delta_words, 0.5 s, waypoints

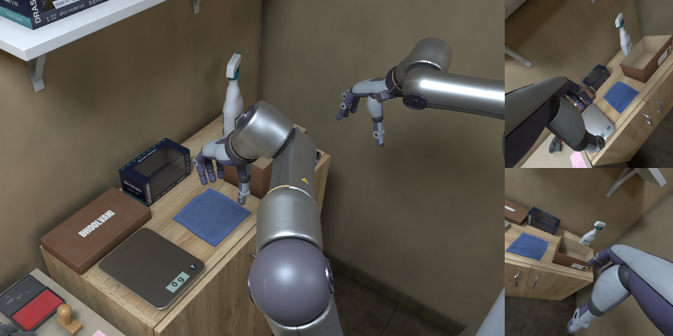R 273 668 941, 0 100 0, -54 0 84, 106, tips 16 -12 136, 28 115 137, 6 116 138, -18 116 134. L -26 688 750, 0 100 0, 61 0 -79, 69, tips 17 -8 137, 26 -94 138, 5 -94 138, -16 -94 134. Camera 1007, 2 65 76, 100 -3 0

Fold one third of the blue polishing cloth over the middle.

R right 0 tipaway 0 L left 11 down 81 away 84 tipaway 1 ccw 6 close 38t500481500i498519500m500523500r502518500
